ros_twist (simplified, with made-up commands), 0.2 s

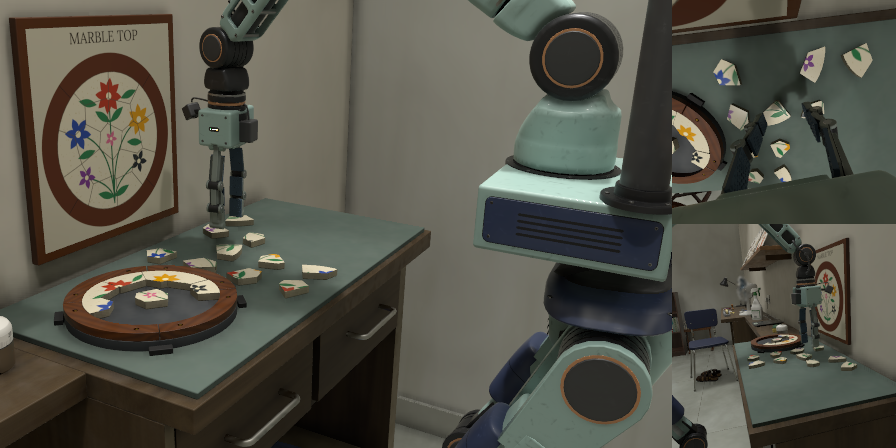R 589 -29 84, 0 0 -100, 14 -99 0, 64. Base. Camera -116 1009 468, 41 -86 -31, -90 -44 4

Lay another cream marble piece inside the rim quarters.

twist: {linear: {x: 0.127, y: -0.250, z: -0.020}, angular: {x: -0.02, y: 0.00, z: -1.24}}
gripper: {position: 0.064}
cmd_vel: {linear: {x: 0.000, y: 0.000}, angular: {z: 0.00}}
